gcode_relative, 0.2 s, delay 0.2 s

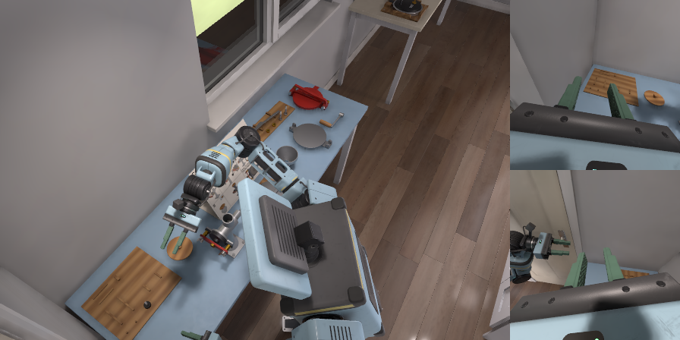R 522 -29 505, 42 82 -39, 91 -36 22, 30. L 500 207 309, 90 -37 -24, -40 -91 -11, 46. Base. Camera 256 476 1561, -1 -60 -80, -100 3 -1

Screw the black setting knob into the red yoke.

T1 G91 G1 X29.8 Y3.2 Z-31.8 A-1.2 B4.1 C-3.5 S29.5
